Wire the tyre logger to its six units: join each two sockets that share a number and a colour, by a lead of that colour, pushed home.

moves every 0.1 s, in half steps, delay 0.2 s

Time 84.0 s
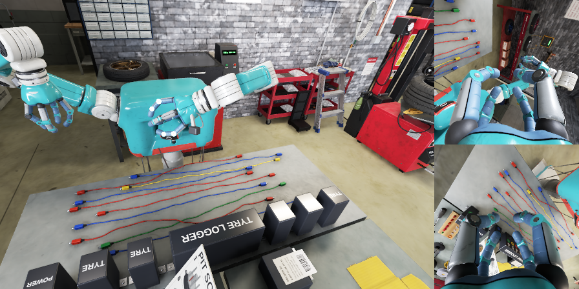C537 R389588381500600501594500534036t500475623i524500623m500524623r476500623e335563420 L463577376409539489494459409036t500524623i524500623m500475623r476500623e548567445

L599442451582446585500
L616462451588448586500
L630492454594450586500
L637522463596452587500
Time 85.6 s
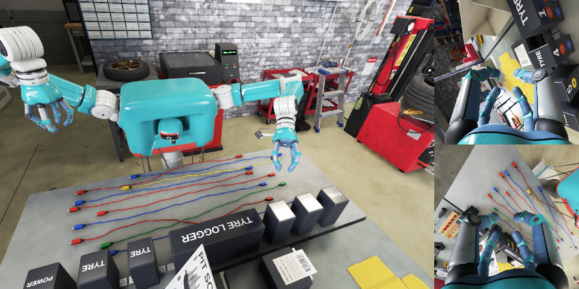C537 R389588381500600501594500534036t500475623i524500623m500524623r476500623e335563420 L564617379496565424445562556036t500524623i524500623m500475623r476500623e590589488

L551560615552464509500e504506540
L540546611548468509500e502504535
L532534604542472507500e500502534
L524526596538476506500e500502530
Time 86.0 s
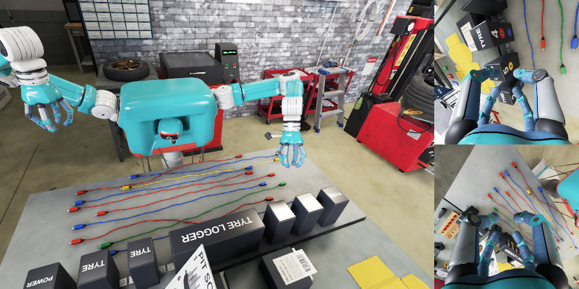C537 R389588382500600501594500534036t500475623i524500623m500524623r476500623e335563420 L579634404507590456425534557036t500524623i524500623m500475623r476500623e592591498

L519520586535480504500
L514512573528484504500
L509508563525486503500
L507504550520488503500
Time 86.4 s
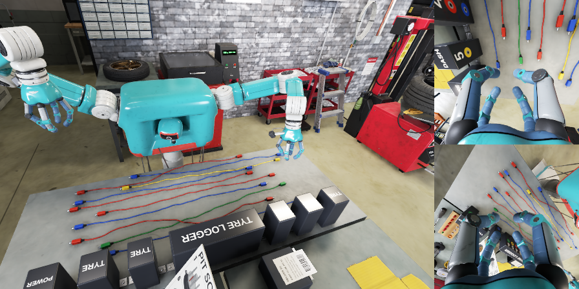C537 R389588382500600501594500534036t500475623i524500623m500524623r476500623e335563420 L584641425508599485414515549036t500524623i524500623m500475623r476500623e592591506

L504502536515492501500
L502500522508496501500
L500498511
L500498504502500501500
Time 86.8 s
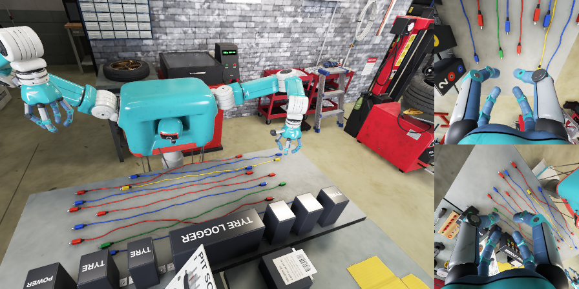C537 R389588382500600501594500534036t500475623i524500623m500524623r476500623e335563420 L586642437507600500410506543036t500524623i524500623m500475623r476500623e591591509

hold
hold
hold
hold
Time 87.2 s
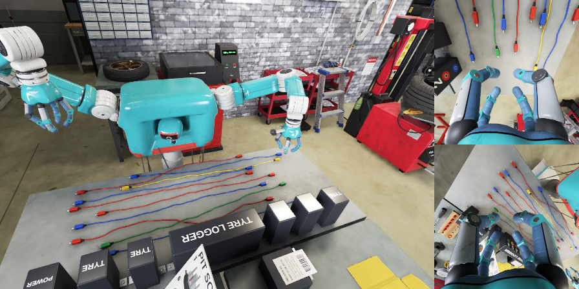C537 R389588382500600501594500534036t500475623i524500623m500524623r476500623e335563420 L586642438506600502410505542036t500524623i524500623m500475623r476500623e591591509

hold
R504500501501500498500
R509504503504498495500
R519510505505496491500
R529516508509496488500
R541522511513494483500
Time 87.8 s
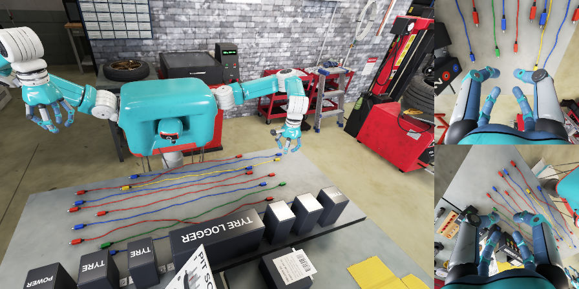C537 R390589382501600502594498535036t500475623i524500623m500524623r476500623e335563419 L586643438506600502410505542036t500524623i524500623m500475623r476500623e591591509

R550526514516494478500
R559528520519494473500
R566530524524496468500
R572528531528500465500
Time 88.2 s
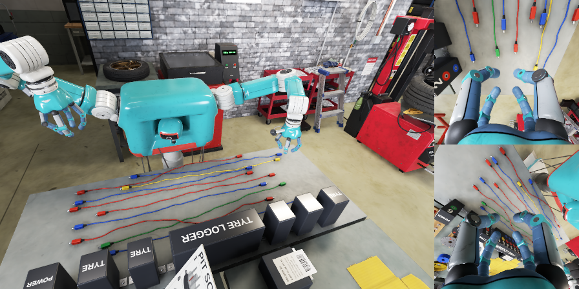C537 R399593384513599511591484538036t500475623i524500623m500524623r476500623e336564417 L586643438506600502410505542036t500524623i524500623m500475623r476500623e591591509

R577524533531504462500
R581518534537508458500e501524475
R583512535543512458500e500528472
R583506530548520458500e499530474
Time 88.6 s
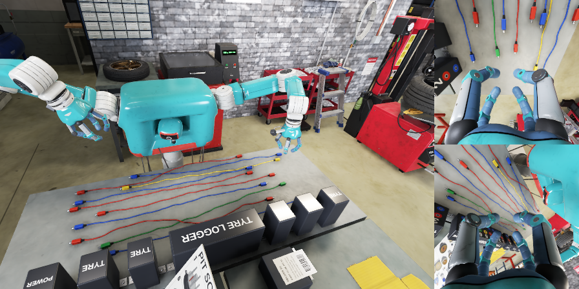C537 R415600390536588530583455532036t500475623i524500623m500524623r476500623e337567414 L586643438506600502410505542036t500524623i524500623m500475623r476500623e591591509

R582498522551528459500e498530476
R578494509555536461500e496532477
R570496494560542465500e495534479
R563502479564548470500e495536479
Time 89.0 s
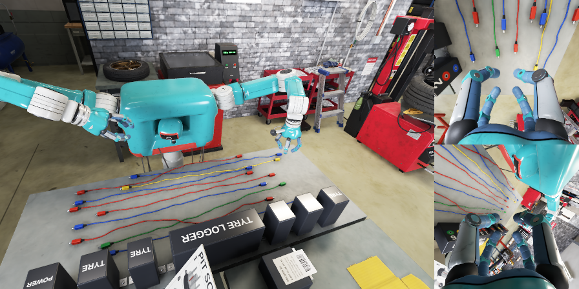C537 R434601397565559548567426500036t500475623i524500623m500524623r476500623e337573408 L586643438506600502410505542036t500524623i524500623m500475623r476500623e591591509

R555512461568556478500e494538481
R543526448568560489500e492540482
R531544435567564497500
R521554425561564503500
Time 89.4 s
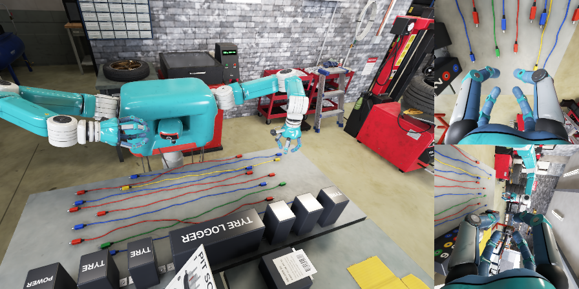C537 R448601392590521539541427445036t500475623i524500623m500524623r476500623e336580403 L586643438506600502410505542036t500524623i524500623m500475623r476500623e591591509

R513554419549564512500
R504550414537562520500
R496546418529558526500
R488544423523554530500e519488490
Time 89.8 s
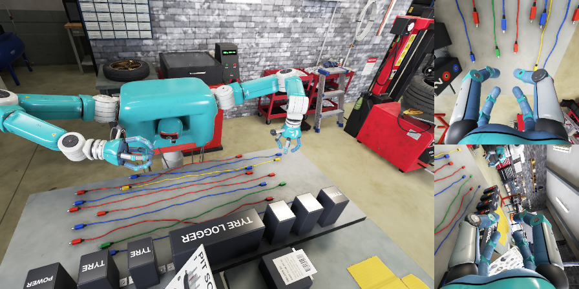C537 R454611376599514500506461408036t500475623i524500623m500524623r476500623e336587400 L586643438506600502410505542036t500524623i524500623m500475623r476500623e591591509

R479544435521550535500e519486490
R469548450521544542500e519486490
R460548468523538542500e518486492
R454552485526532544500e520486492
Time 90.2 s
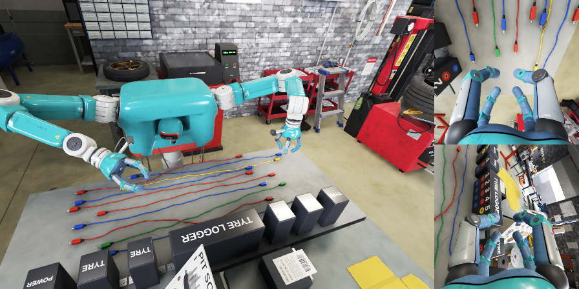C537 R452623358587538467474477406036t500475623i524500623m500524623r476500623e339585398 L586643438506600502410505542036t500524623i524500623m500475623r476500623e591591509

R451548499526528546500e520486492
R450542514526522546500e520486492
R448536526528518545500e517486494
R447530534528512545500e517486494
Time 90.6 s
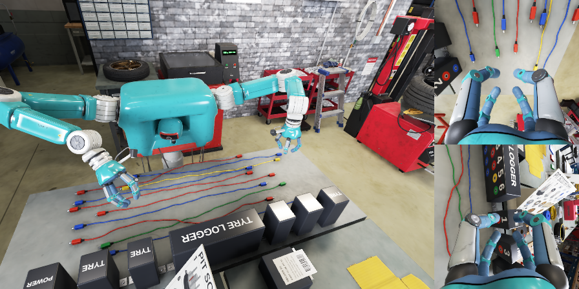C537 R442634354560569458458482411036t500475623i524500623m500524623r476500623e343582396 L586643438506600502410505542036t500524623i524500623m500475623r476500623e591591509

R449522539527508542500
R454514543527506538500
R456508544524504534500
R459502542522502532500
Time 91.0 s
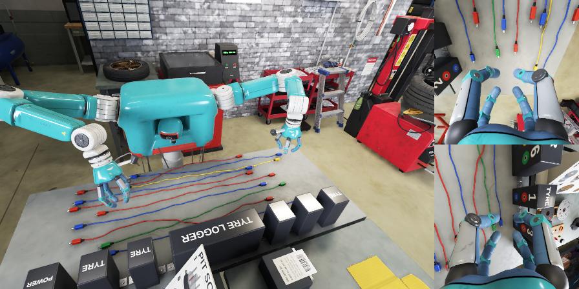C537 R430642360530591470455486412036t500475623i524500623m500524623r476500623e346579395 L586642438506600502410505542036t500524623i524500623m500475623r476500623e591591509

R464498540521500529500
R470496536519500524500
R474494531516500519500
R478492526513498516500
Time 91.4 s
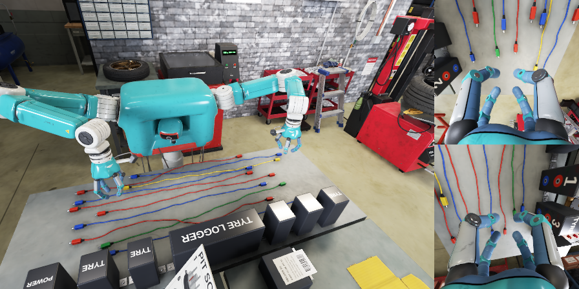C537 R421644370507599486456491411036t500475623i524500623m500524623r476500623e349577394 L586643438506600502410505542036t500524623i524500623m500475623r476500623e591591509

R484492520510498512500
R491494514505500508500
R495496507503500503500
hold
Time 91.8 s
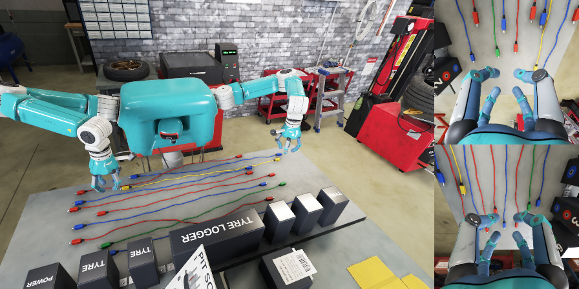C537 R416643375495600496458495410036t500475623i524500623m500524623r476500623e350576394 L586643438506600502410505542036t500524623i524500623m500475623r476500623e591591509

hold
hold
R506516485 L506516485
R512538466 L510538467
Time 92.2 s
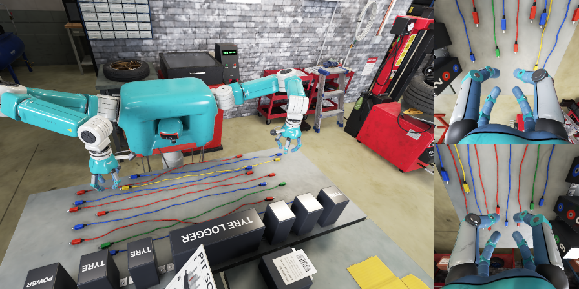C537 R416643376494600498458495409036t500475623i524500623m500524623r476500623e350576394 L586643438506600502410505542036t500524623i524500623m500475623r476500623e591591509

R519562447 L519560449
R526574435 L523574436
R527580431 L525582432
R526582431 L526582431
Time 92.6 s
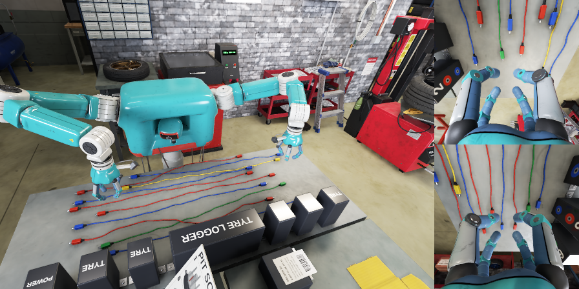C537 R418650370493600498458495409036t500475623i524500623m500524623r476500623e355579390 L588650432506600503410505542036t500524623i524500623m500475623r476500623e593594503

R525582432e551544466 L525580432
R524578434 L523578436
R521564448 L519566447
R516550463 L514552462
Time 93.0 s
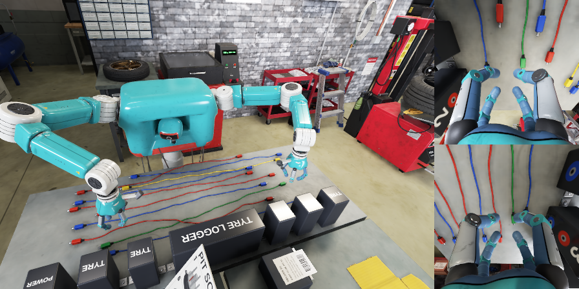C537 R424669354493600498458495409036t500475623i524500623m500524623r476500623e365589381 L594668417506600503410504542036t500524623i524500623m500475623r476500623e593603487

R508536477 L508534479
R504524489 L504524489
R501514496 L502514494
R501506498 L501506498
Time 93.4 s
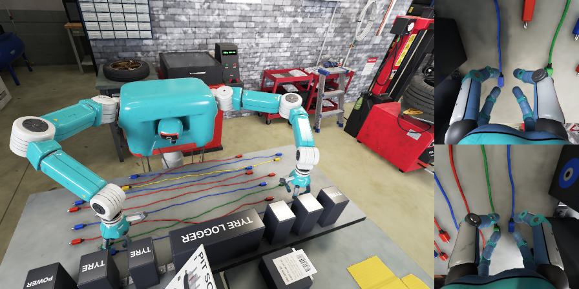C537 R427681345493600498458495409036t500475623i524500623m500524623r476500623e373597377 L597681408506600503410504542036t500524623i524500623m500475623r476500623e592610478

hold
L499498502
hold
hold
R492504493 L508504496
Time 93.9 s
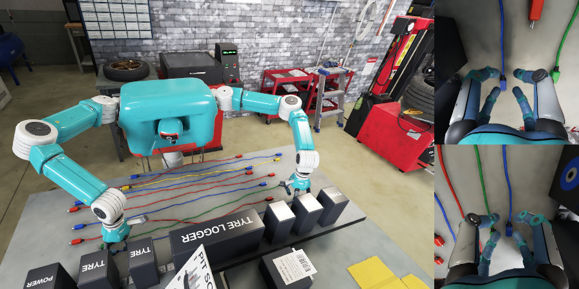C537 R427683344493600497458495409036t500475623i524500623m500524623r476500623e374599377 L598683407506600502410505542036t500524623i524500623m500475623r476500623e592612476

R484514486 L515512493
R486522486 L511520493
R494522493 L505522498
R498518499 L502518501
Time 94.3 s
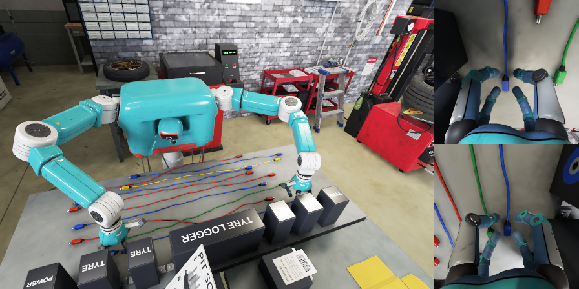C537 R425686342493600497458495409036t500475623i524500623m500524623r476500623e373600377 L600685406506600503410505542036t500524623i524500623m500475623r476500623e591613475

R499514502501500498500 L499512502
R499508502 L499506502
hold
R499500502 L499498502
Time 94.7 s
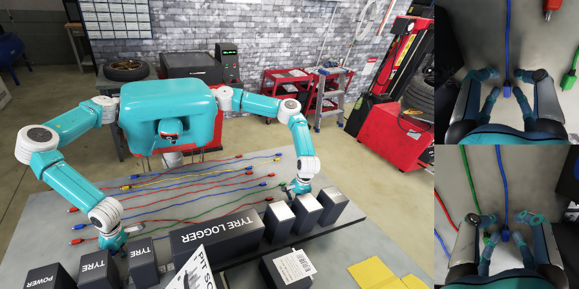C537 R425690341494600498458495409036t500475623i524500623m500524623r476500623e374603376 L600689405506600503410505542036t500524623i524500623m500475623r476500623e591615474

hold
hold
Ri502500501 Li501500500
hold
L499500502
hold
Ri503500501
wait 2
Rt500508501i493500501m500491500r509500500 Lt500492500i492500500m500508500r509500500
R499498502t500511501i489500501m500488500r512500500 L501498503501502498500t500489500i488500500m500512500r512500500
Rt500507500i493500500m500493499r507500499 Lt500497500i496500499m500504499r505500499
R497498503t500507496i489500495m500489495r511500495 Lt500492496i487500494m500513494r513500493
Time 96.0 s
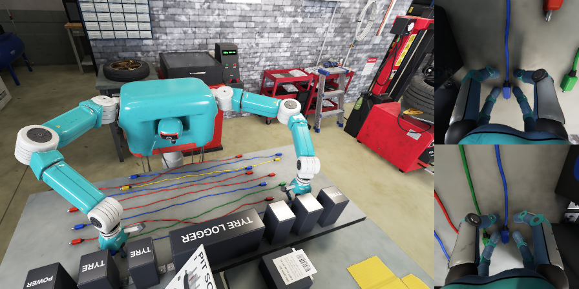C537 R425690341494600498458495409033t500477623i523500623m500523623r477500623e374604376 L600690405506600502410505542033t500523623i524500623m500476623r477500624e591615474

Rt500509494i485500491m500483491r517500491 L500498500t500489494i483500490m500519489r519500489
Rt500512493i482500489m500479488r521500488 Lt500487493i482500490m500521489r520500488
Ri485500492m500479488r522500488 Lt500492496i487500493m500519490
Ri488500493 Lr520500489
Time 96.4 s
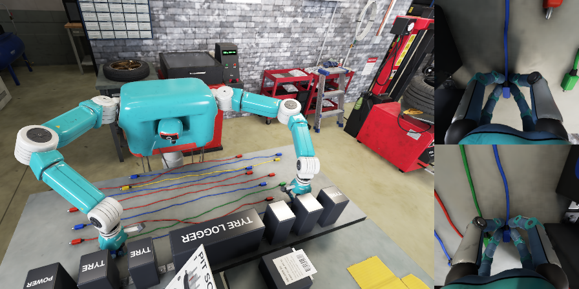C537 R425690341494600498458495409014t500488620i511500620m500516622r484500623e373604376 L600690405507600503410505543014t500512620i511500619m500484622r484500622e591616474

hold
R499496502 L499496502
R495484513498496499500 L495484513500504500500i488500493m500519490
R489466530498492499500 L489466530500508500500
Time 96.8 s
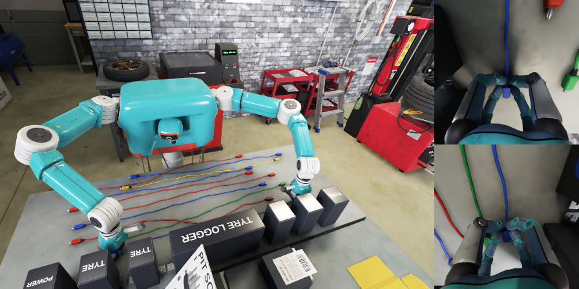C537 R425690341494600498458495409012t500490620i508500619m500515622r484500623e373604376 L600690405507600503410505543013t500511620i509500619m500484622r484500622e591615474

R495448549496482499500 L485450546500518500500
R508440565494474498500 L487446553501528498500
R534452564494468498500 L492456544501534498500
R558470556492464499500 L499472532501536498500
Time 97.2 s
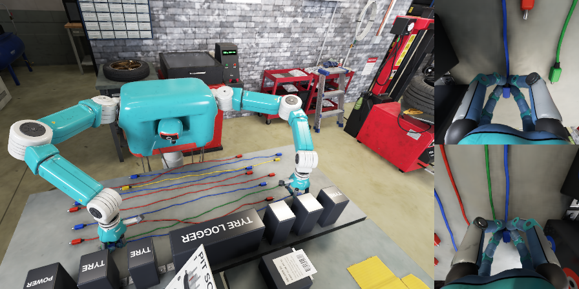C537 R424684347495600496464494407012t500490620i508500619m500515622r484500623e369599378 L598684411507600502413505549013t500511620i509500619m500485622r484500622e593611480

R576486547492462497500e550484493 L504484523501538498500
R586492544493462495500 L508490518500538500500
R589496543493462495500 L509492516500538500500
R589498541495462496500 L509494516501538498500
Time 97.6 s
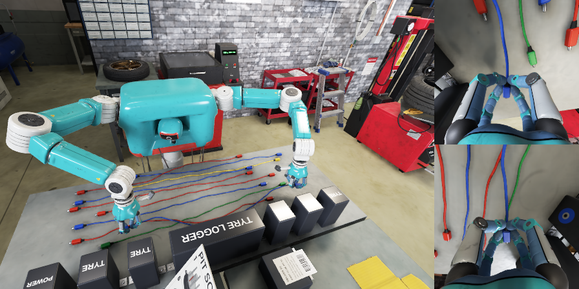C537 R435677359498599490489489401012t500490620i508500619m500515622r484500623e372593378 L598678418509600500429506571013t500511620i509500619m500485622r484500622e594607489

R590498539496462494500 L510496514499538497500
R590496539494462493500 L510496512499538497500
R589496541495462492500e568504501 L510496512499538497500
R589498541495462492500 L508496512501538498500
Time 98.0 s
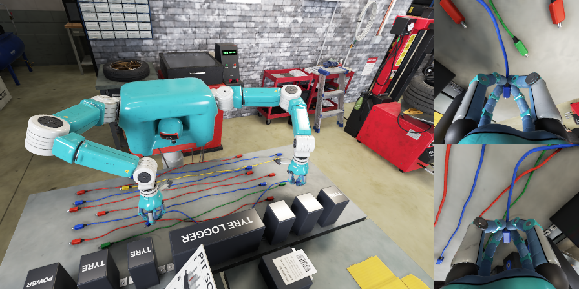C537 R455677368505599486517485403012t500490620i508500619m500515622r484500623e387594377 L600677421510599497452507588013t500511620i509500619m500485622r484500622e595606493

R588498539496462492500 L510496512500538500500
R588498539496462492500 L511498510498538499500
R587496541496462492500 L511498510499538497500
R587498541496462492500e565514515 L511500510499538497500
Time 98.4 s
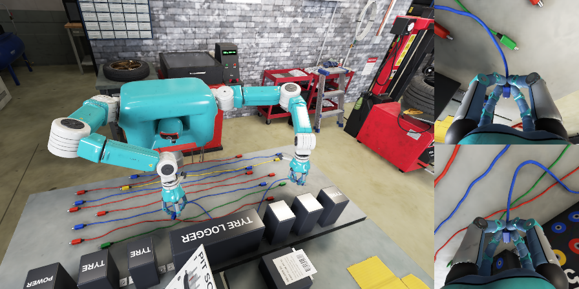C537 R474677376514598485543480412012t500490620i508500619m500515622r484500623e401596377 L602677423509599494479508597013t500511620i509500619m500485622r484500622e595605497

R588498539499462491500e566518518 L512500509498540499500
R588498539499462491500e559520520 L512500507498540499500
R588502532499462491500 L514502503498538499500e499494502
R585506523499462491500 L513506499498538499500e500496494
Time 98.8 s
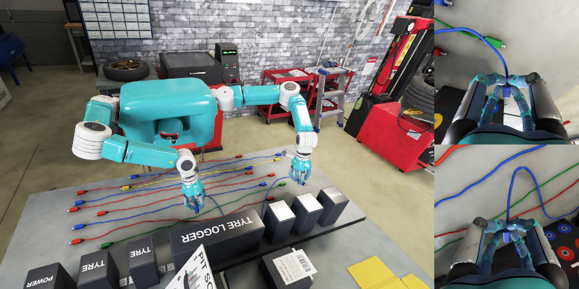C537 R494677384523597488565476428012t500490620i508500619m500515622r484500623e415600381 L605677425508599490508509599013t500511620i509500619m500485622r484500622e595604500

R567514497499470491500 L514512484499532497500e502510484
R542530473500478494500 L516526469501522498500e502524467
R525526460500486496500 L516520461500514500500e501524458
R516516463501492498500 L514512462500508500500
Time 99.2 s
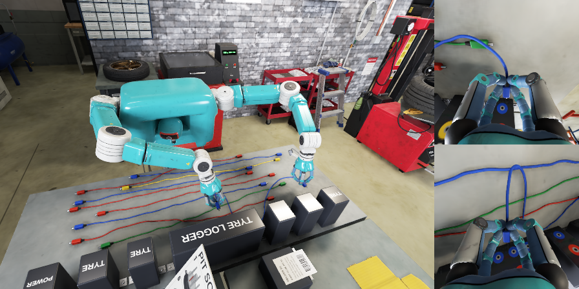C537 R512679389531595495580471447012t500490620i508500619m500515622r484500623e426607385 L608679424506599487534510593013t500511620i509500619m500485622r484500622e595605500

R510504472 L510504474
R507498481 L507498481
R502498488498500499500 L505496487
R500498494 L503496492
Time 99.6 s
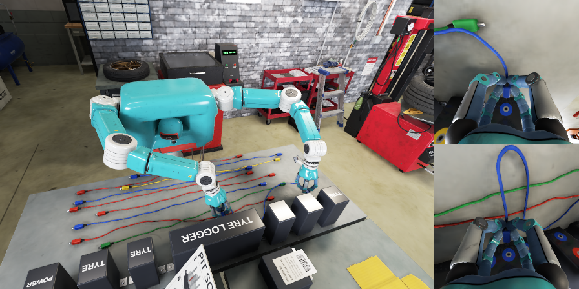C537 R516683381533594498583470453012t500490620i508500619m500515622r484500623e429614386 L611683416505599487541510591013t500511620i509500619m500485622r484500622e595609492

R501498496
L500496500
hold
R499496502
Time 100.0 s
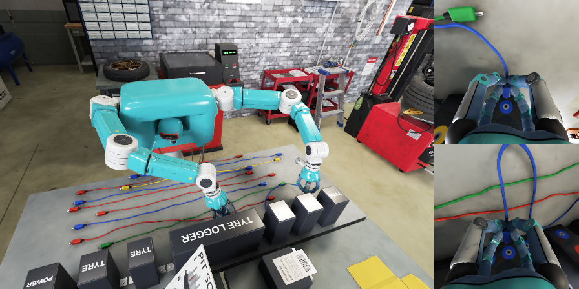C537 R517683378533594497583469453012t500490620i508500619m500515622r484500623e429615387 L612683414505599487540510591013t500511620i509500619m500485622r484500622e595610490

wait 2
R506496485502498501500 L506498485498500499500
R513496471504498501500 L511500470
R515496465504498501500 L511502466498502499500
R514496469504496501500 L511500470
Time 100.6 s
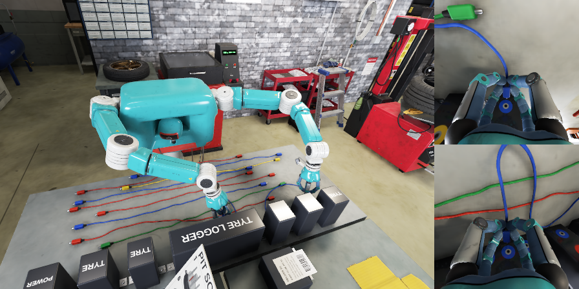C537 R517683377533594498583470453012t500490620i508500619m500515622r484500623e430615387 L612683413505599487540510591013t500511620i509500619m500485622r484500622e594610488

R508496479 L508498479
R505496487 L505498487
R503496491 L503498491
R503496492 L502496490
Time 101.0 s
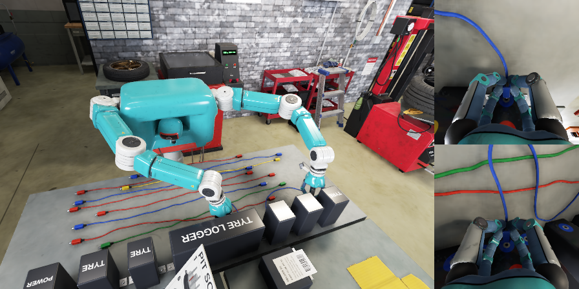C537 R520683371532595501584472454012t500490620i508500619m500515622r484500623e435619391 L615684406505599486541511590013t500511620i509500619m500485622r484500622e593613482

R502496490 L503496491t500492496
R502498490 L503496491
R502498490 L502496490
Lm500520489r521500489
